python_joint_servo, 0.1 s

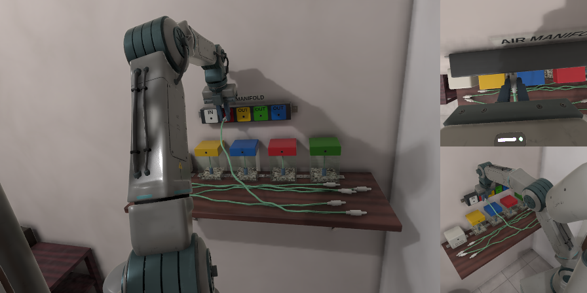R joints -41 28 -20 73 9 61 1, 620 289 247, 31 12 -94, 35 -94 0, 13. Torso joints 452. Camera -108 -260 459, 73 59 -33, 59 -80 -12
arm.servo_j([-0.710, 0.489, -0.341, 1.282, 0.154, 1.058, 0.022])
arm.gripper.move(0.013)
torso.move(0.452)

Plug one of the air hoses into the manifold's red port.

arm.servo_j([-0.701, 0.509, -0.337, 1.256, 0.160, 1.046, 0.020])
arm.gripper.move(0.000)
